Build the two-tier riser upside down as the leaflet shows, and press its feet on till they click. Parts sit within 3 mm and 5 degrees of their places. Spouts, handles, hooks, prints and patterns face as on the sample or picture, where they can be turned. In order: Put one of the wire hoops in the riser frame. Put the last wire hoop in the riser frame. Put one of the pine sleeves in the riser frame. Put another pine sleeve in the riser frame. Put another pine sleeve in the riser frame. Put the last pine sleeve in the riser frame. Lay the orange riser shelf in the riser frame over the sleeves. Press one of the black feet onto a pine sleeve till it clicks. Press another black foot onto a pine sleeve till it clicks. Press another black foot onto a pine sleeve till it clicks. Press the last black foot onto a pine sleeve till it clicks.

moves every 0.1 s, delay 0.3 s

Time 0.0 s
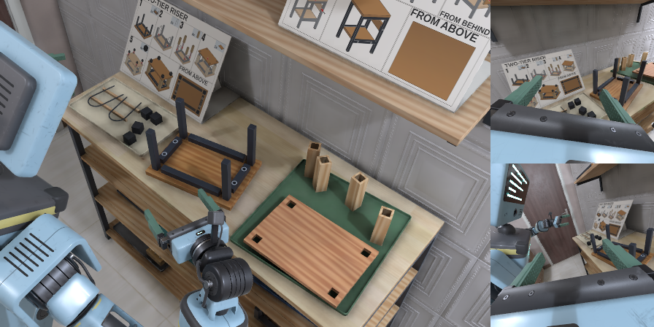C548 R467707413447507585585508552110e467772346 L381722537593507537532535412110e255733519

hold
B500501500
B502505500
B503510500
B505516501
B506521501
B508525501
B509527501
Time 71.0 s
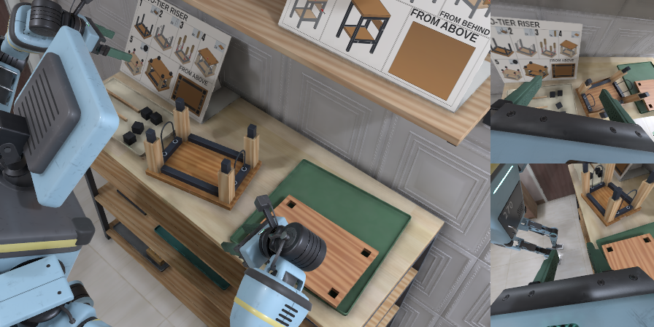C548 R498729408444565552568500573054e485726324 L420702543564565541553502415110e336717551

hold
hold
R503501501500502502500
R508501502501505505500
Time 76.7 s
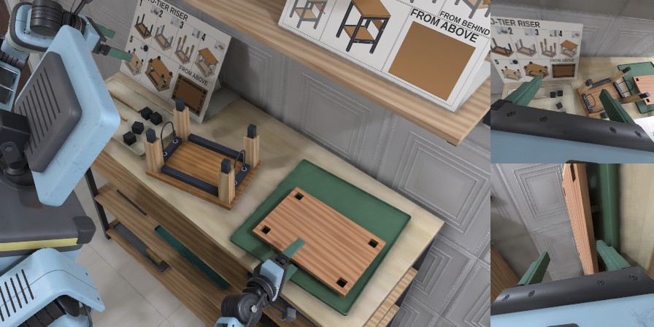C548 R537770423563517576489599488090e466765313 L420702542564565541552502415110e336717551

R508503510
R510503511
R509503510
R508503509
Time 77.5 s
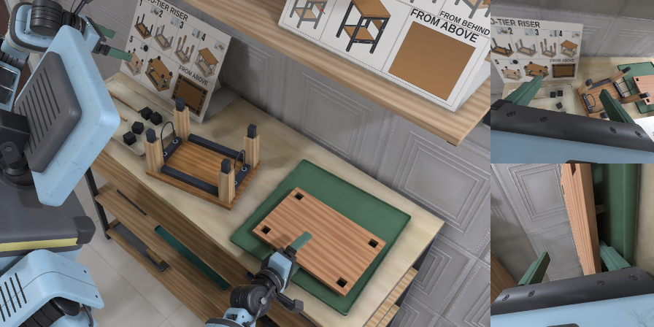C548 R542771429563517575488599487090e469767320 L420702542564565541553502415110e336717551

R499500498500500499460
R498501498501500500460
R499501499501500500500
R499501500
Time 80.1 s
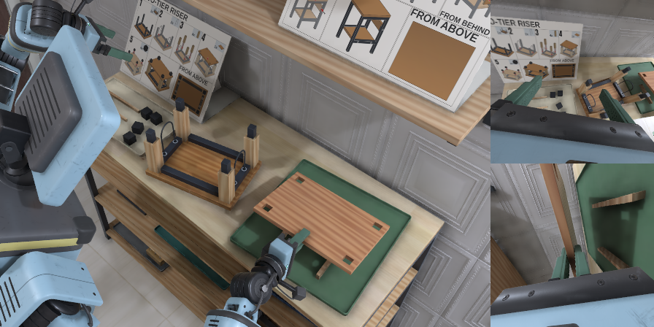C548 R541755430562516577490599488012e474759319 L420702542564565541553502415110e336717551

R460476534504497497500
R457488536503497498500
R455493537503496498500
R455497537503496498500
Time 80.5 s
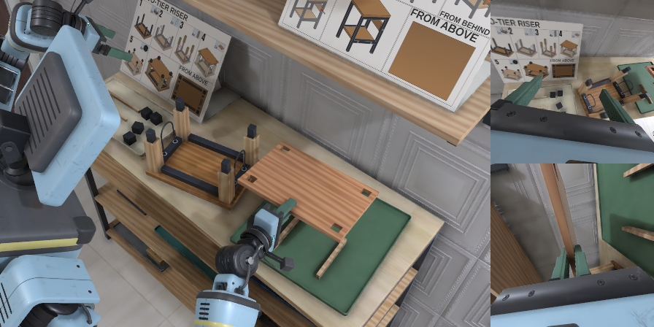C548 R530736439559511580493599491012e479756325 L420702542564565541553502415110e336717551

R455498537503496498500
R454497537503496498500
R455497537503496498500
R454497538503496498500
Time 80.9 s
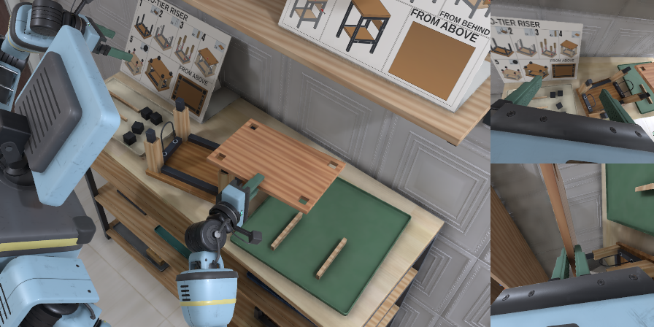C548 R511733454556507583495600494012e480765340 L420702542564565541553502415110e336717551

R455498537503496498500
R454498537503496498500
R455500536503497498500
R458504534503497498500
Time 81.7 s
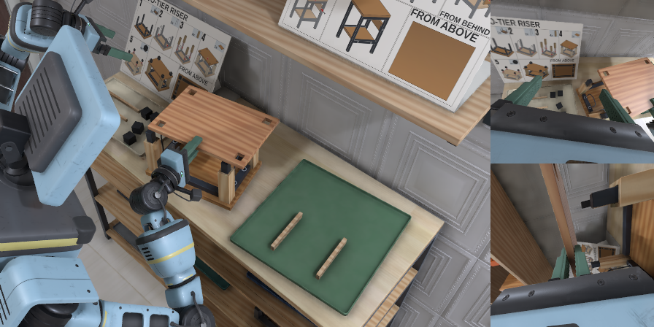C548 R471733487548499588500600501012e469780383 L420702542564565541553502415110e336717551

hold
hold
R500499500
hold
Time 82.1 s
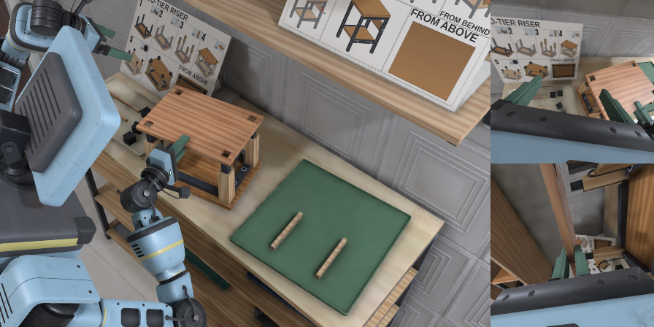C548 R465739491546498589500600502012e467782383 L420702542564565541552502415110e336717551

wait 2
R500503499501501499500 L502501502501501497500
R499507499 L506503505502502493500
R499508499501501500500 L511505509504503487500
R500507500 L517505512506504482500
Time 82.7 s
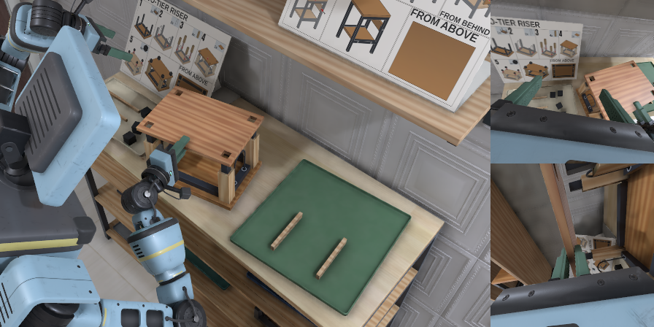C548 R466740491546499589500600502012e466783383 L420702542565564541552502415110e335718551

R500509500 L521504513508505478500
R500511500 L524504513510505476500
R500513500 L524504512510505476500
R500513500 L523504511510507477500
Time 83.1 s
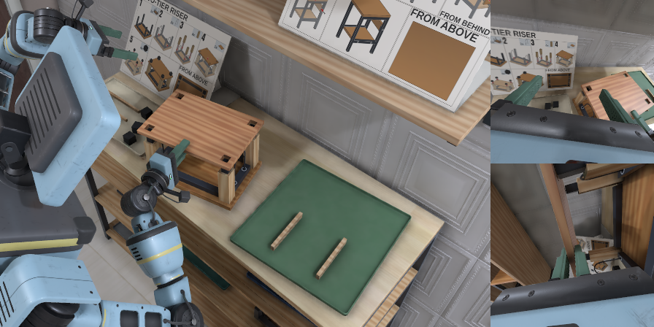C548 R465743491547499588500600502012e465785381 L426704547578547541548497412110e323723549

R500512500 L520508512510509479500
R500509500 L517513512510510482460
R500505500 L511519510508513488460
R500502499 L506523508507515494460
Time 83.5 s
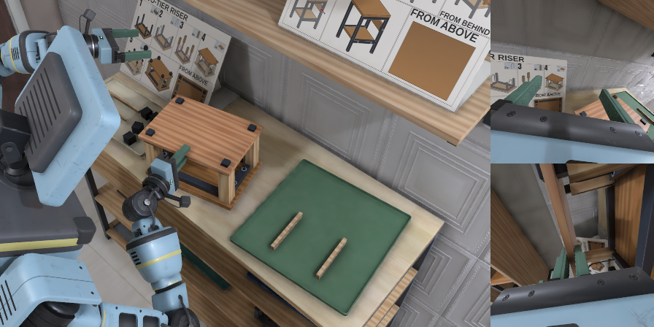C548 R466748491547499588500600502012e463787379 L435705551591515539540495409110e316726547

L503525509507515497460
R500500500 L500531509507517502467
L495539508507520508500
L491542508507521512500
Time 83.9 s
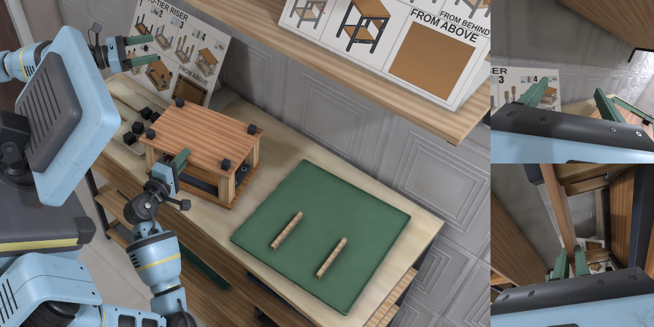C548 R465751491547498588500600502012e462788378 L440713556597494522522500403080e310728545

L488543507506521515500
L485543506505520517500
L484542505505519518500
L483541506506519518500
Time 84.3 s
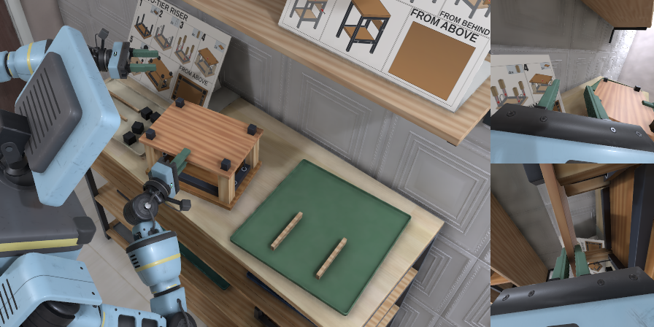C548 R465751491547498588500600502012e462788378 L438731561599505491490512401047e310728544

L482541506506519518500
L482541506505518518500
L481542506505518519500
L482540506505518518500
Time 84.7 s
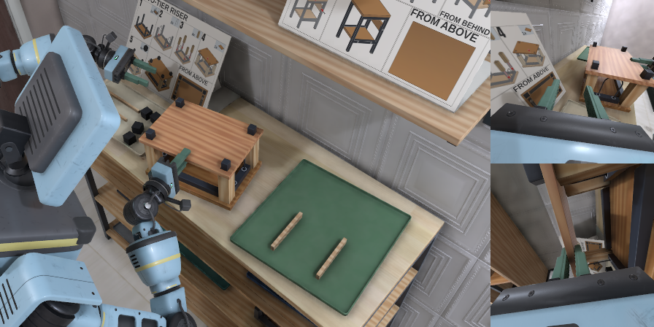C548 R465751491547498588500600502012e462788378 L431746563590528468464513408047e313730546

L485535505505516515500
L490529502504512511500
L494522500502507507500
L498513499501503504500
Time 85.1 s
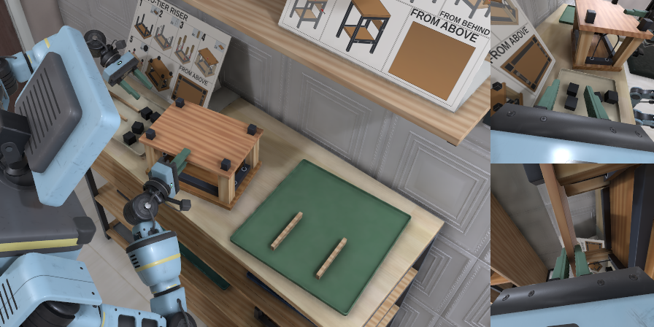C548 R465751491547498588500600502012e462788378 L423764566569553450438506422047e324735548

L500506499
hold
hold
L500500500
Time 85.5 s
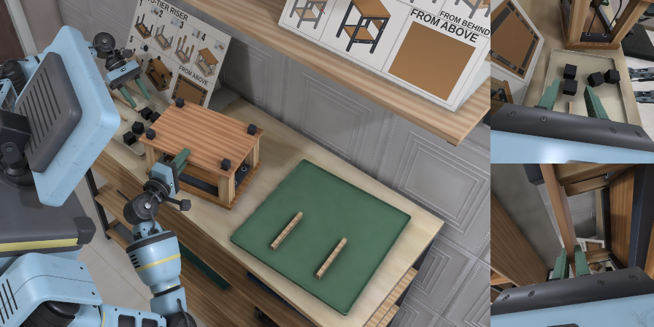C548 R465751491547498588500600502012e462788378 L420774567555562444429501430047e330738549

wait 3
R500500500501500500524 L503503498
R500500500500500500500 L506508496
L508513493500500499500
L508517492
L506516493
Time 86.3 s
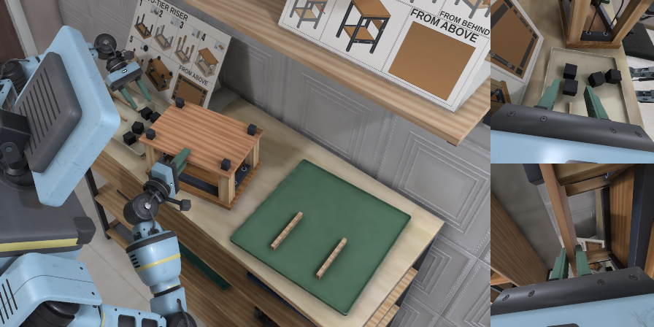C548 R465751491547499588500600501029e462788378 L422775566555562444429500430047e331739549

L505511495500500500460
R498500496 L503506498500500500460
R495500492 L501502499500500500460
R491500484 L499500500500500500468
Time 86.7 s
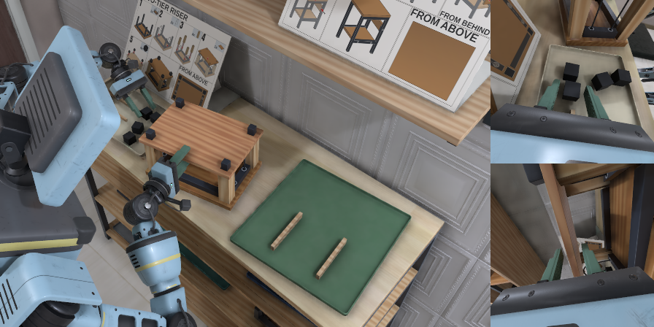C548 R465751491547499588500600502036e462788378 L424781563556562444429501430047e332741549

R487500477
R485500473
R486499474
R490500481
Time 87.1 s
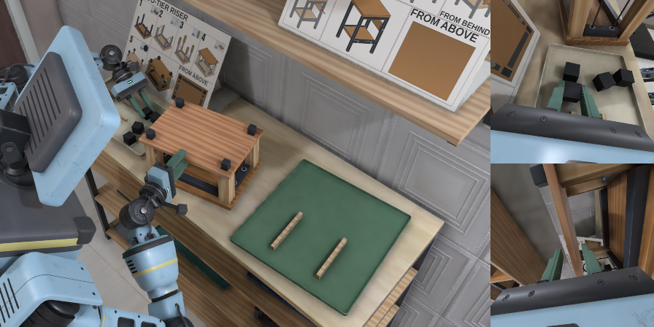C548 R463751486547499588500600502036e461789375 L425782563556562444429501430028e332742549

R494500489
R497500495
hold
hold
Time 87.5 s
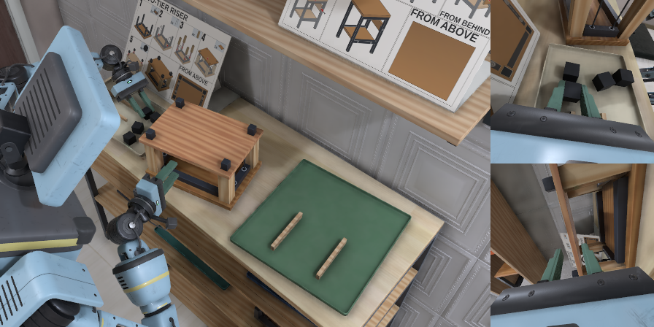C548 R458751476547499588500600502036e459792368 L425782563556562444429501430028e332742549

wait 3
R500501500
hold
R500501500500501500500
hold
hold
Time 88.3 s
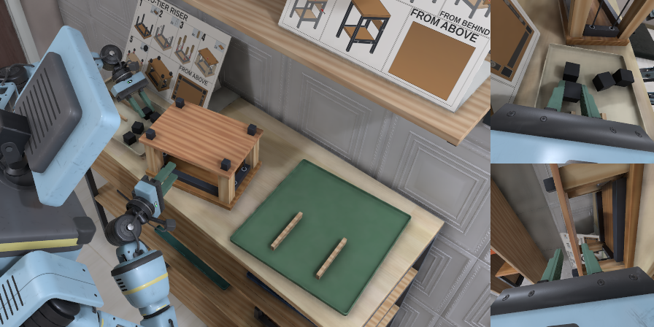C548 R457751475547498588500600502036e459792367 L425782563556562444429501430028e332742549

R503497499498499498500 L500495500
R508494496495498496500 L501487500
R515489492490497493500 L502475499500499500500
R522485489485495489500 L505466497500497500500
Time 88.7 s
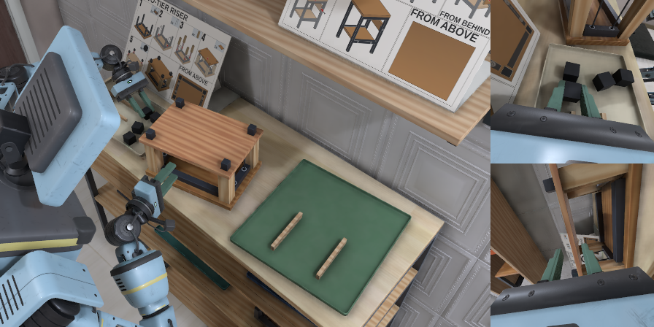C548 R457751475548498588500600502036e458793367 L425782563556562444429501430028e332742549

R527480487482494486500 L511455492500495500500
R530479485480493485500e547439479 L518450485499493500500
R530478484479493485500 L526451479499492500500
R531479484478493485500 L531456474499492500500
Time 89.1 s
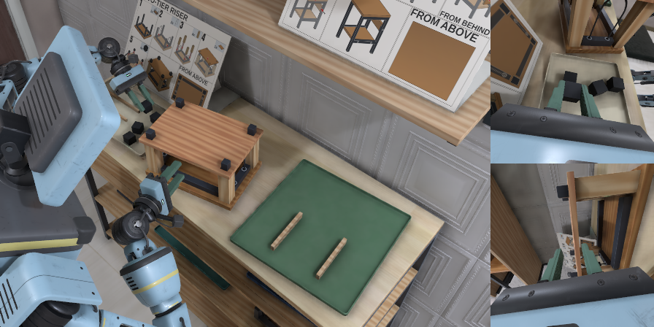C548 R463747473543506590511599488036e470783364 L426773562557562445430501429028e331739549

R530480484478493485500 L535459471500492499500
R528481485478493485500 L536462470500492499500e520488503
R524483486478493486500 L536466470499492500500
R521486487479493486500 L534471471499492500500
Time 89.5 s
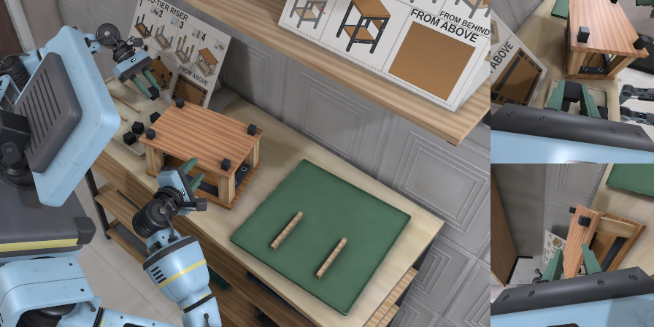C548 R476738466538523590536585462036e487757355 L436752554562562451438500421028e333734550

R521487488479493485500 L528480476500493499500
R522486488478493484500 L521488482500495499500
R525484486478493484500 L512499490500497500500
R527481484479494485500 L505507495
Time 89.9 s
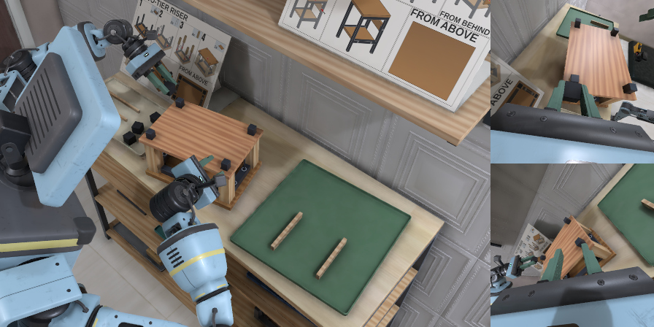C548 R487731460537542583558560444036e492737348 L451738541567562459448500415028e343730551

R528481484480494486500 L502507499500499500500
R525482486483494488500 L500504500
R518487490488496491500
R511492493492498494500
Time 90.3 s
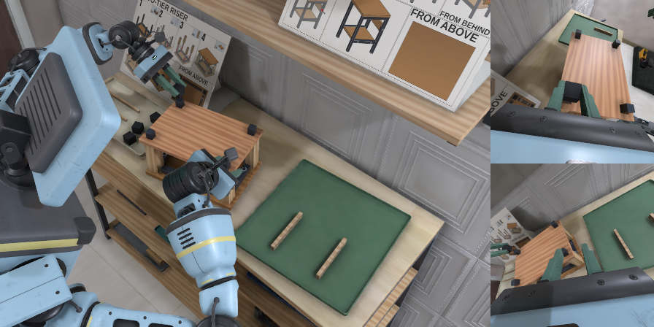C548 R497724454541557571574525437036e493723347 L457736536569561463452500412028e347729551

R506496497 L500500500
hold
R500500500
hold
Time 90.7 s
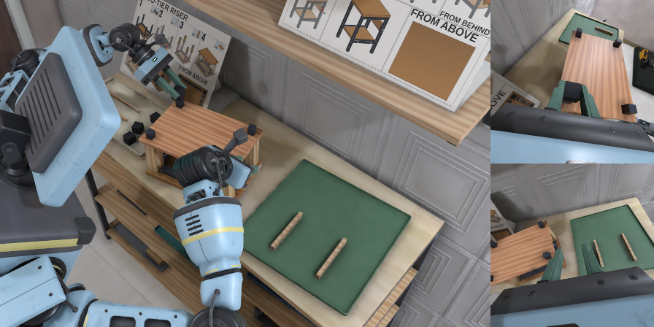C548 R506718450546564562580501440036e492716348 L457737536570561463453500412028e347730551

hold
L500504500
L500508501
L500509501
L500509500
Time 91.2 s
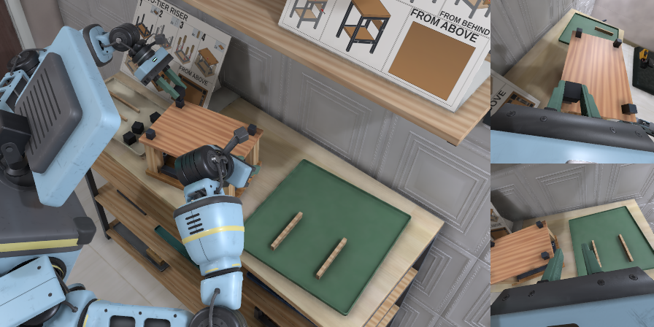C548 R506718450546564562580501440036e492717348 L457737536570561463453500412028e347730551

L500511500
L500514500
L500514500
L501512500
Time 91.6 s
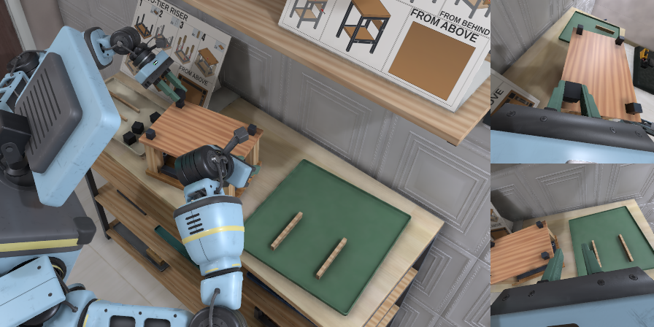C548 R506718450546564562580501440036e492717348 L457741536570561463453500412028e346731551

L501510500
L501513500
L501517500
L501520499
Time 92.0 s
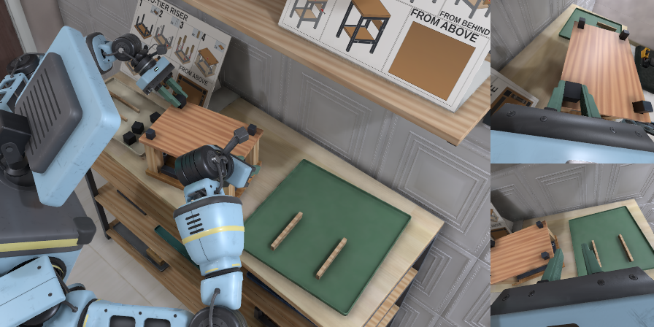C548 R506718450546564562580501440036e492717348 L458746536570561463453500412028e345733551

hold
hold
L501517499
L501514499
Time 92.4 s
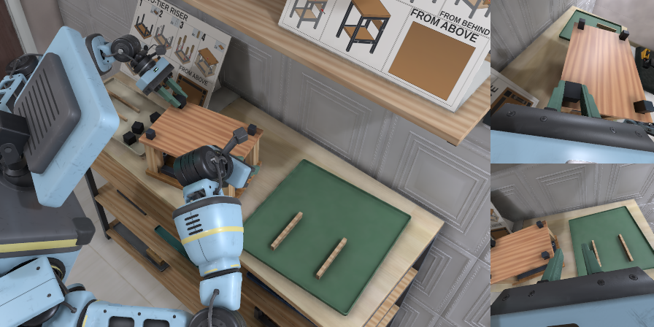C548 R506717449546564562580501440036e492717348 L458746536571560463453501412028e345734551

L501509500
L500505500
L500501500
L500498500
hold
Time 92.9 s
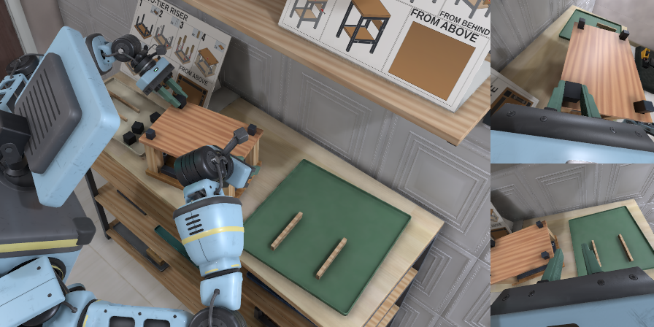C548 R506718449546564562580501440036e492717348 L458746536570561463453501412028e345733551

hold
L500498500500500501519
hold
hold
hold
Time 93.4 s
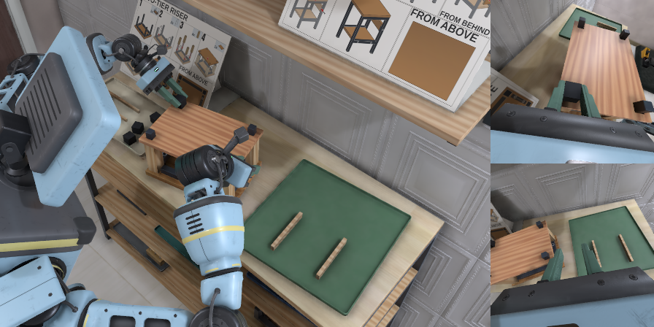C548 R506718450546564562580501440036e492717348 L458746536570561463453500412029e346733551

L499500500
L499494500
L498488501500500499500
L494484503500499500500
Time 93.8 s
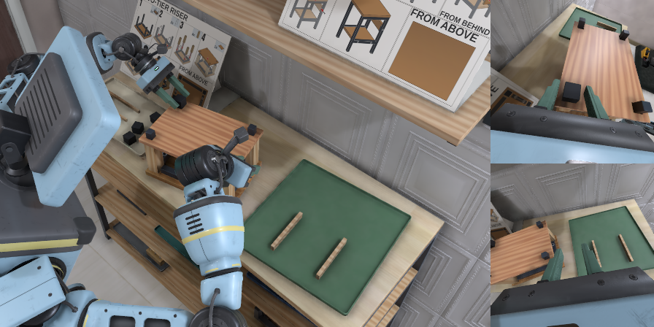C548 R506718450546564562580501440036e492717348 L458745536569562463453500412047e346733551

L486486505500498501500
L474498508500497501500
L463514511501496501490
L454527513501495502500e448495495
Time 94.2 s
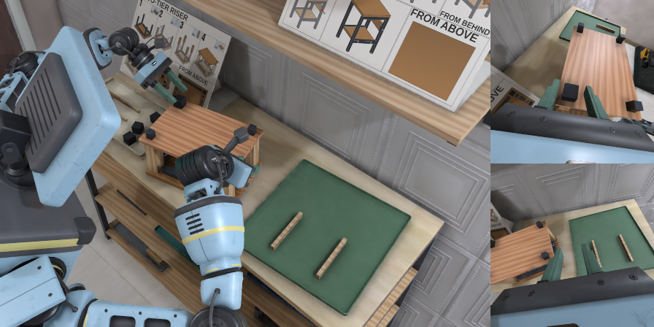C548 R506718450546564562580501440036e492717348 L456740537570562464454500411047e345731551

L451535514501496502500
L451541514501495502500
L453544513501495503500
L459541511500496503500
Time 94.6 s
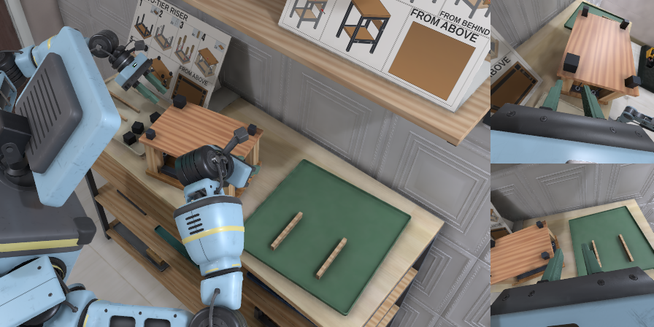C548 R506718450546564562580501440036e492717348 L439747542571564469460500408037e329730550

L466538510500496502500
L480530506501497501500
L490523503
L497513501500500501500
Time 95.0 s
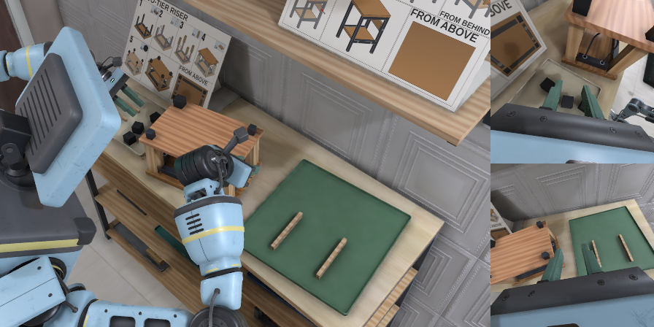C548 R506717450546564562580501440036e492717348 L420765547571566474466500406037e308727544

hold
hold
L501500500
hold
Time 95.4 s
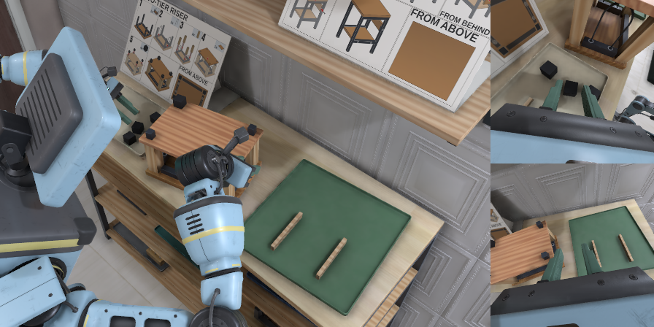C548 R506718450546564562580501440036e492717348 L416773548570567476468500405037e304725542

hold
L502504499
L504509498500499500500
L507515498
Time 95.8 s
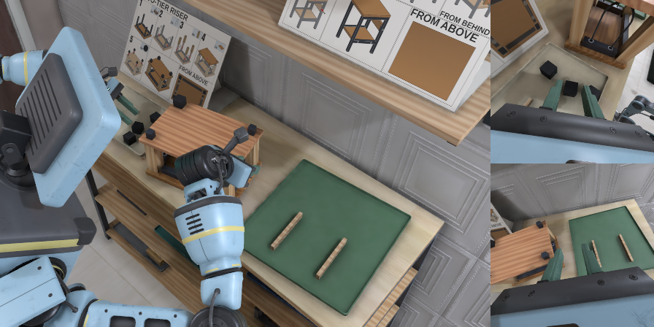C548 R506718450546564562580501440036e492717348 L416773548570567476468500405037e304725542

L509518497
L508516497501500500500
L505511498
L502506499
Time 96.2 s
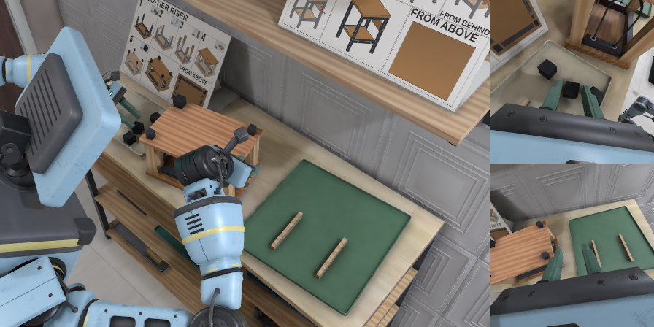C548 R506718450546564562580501440036e492717348 L418778547570567477469500405037e306727542

hold
hold
L500500500500500500463
hold
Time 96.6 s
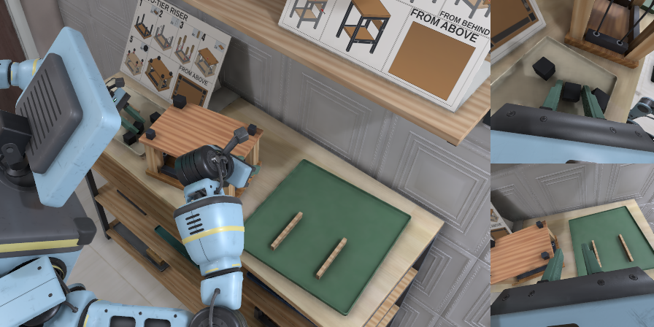C548 R506718450546564562580501440036e492717348 L420782546570567477469500405037e308729544

hold
hold
hold
hold
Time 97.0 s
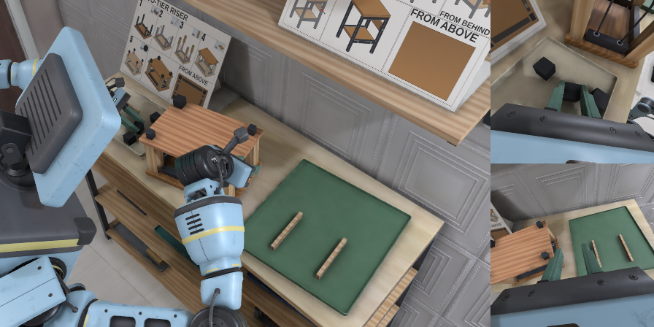C548 R506718450546564562580501440036e492717348 L420782546571567477469500405028e308729544

L500494500
L500487500
L501475497500501500500
L504465491500502500500
L508455482500503500500
L512451473500504500500
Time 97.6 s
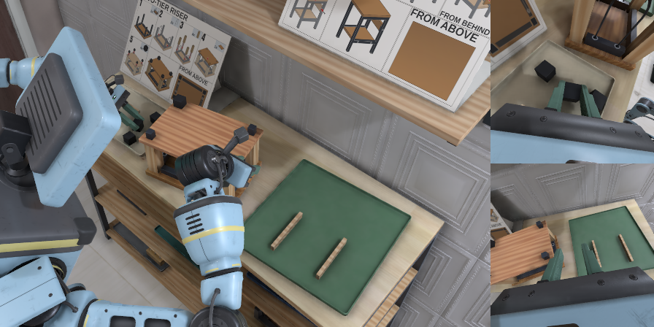C548 R506718450546564562580501440036e492717348 L420776546570567477468500405028e308728543

L516452465499505500500
L518455461499505500500e523500509
L519459458500505500500e529500510
L520462455500504500500e534500511
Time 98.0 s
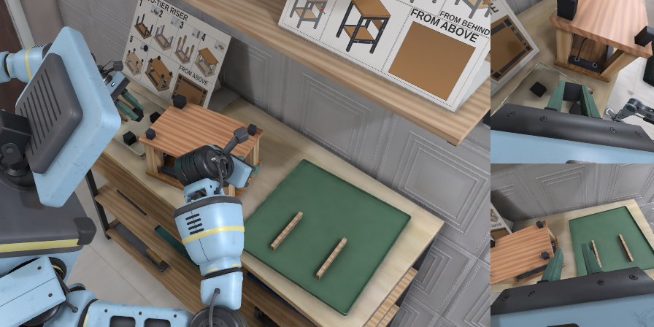C548 R506718450546564562580501440036e492717348 L424759537569567474464501407028e309727544

L521469453499504500500e540500510
L520474455499504500500
L517482461500504500500
L512491471500503500500
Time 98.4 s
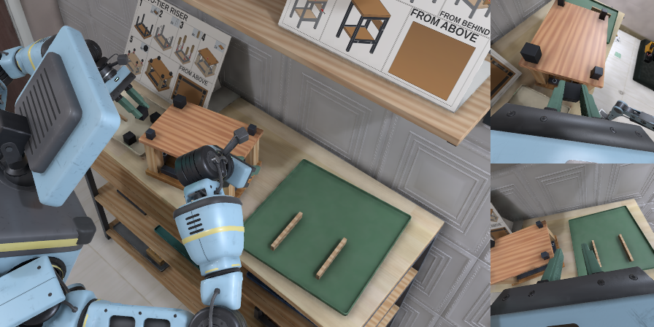C548 R506718450546564561580501440036e492717348 L433742519567568469458500409028e321727549

L508499483
L503506493
L501507498
L500504500
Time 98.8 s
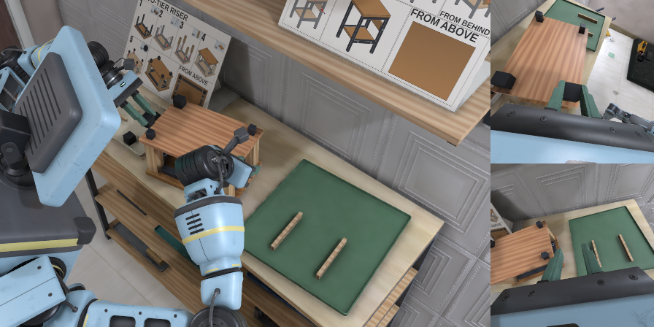C548 R506718450546564562580501440036e492716348 L439736504565568466454500411028e337727551

L500501500500501500500
hold
hold
hold
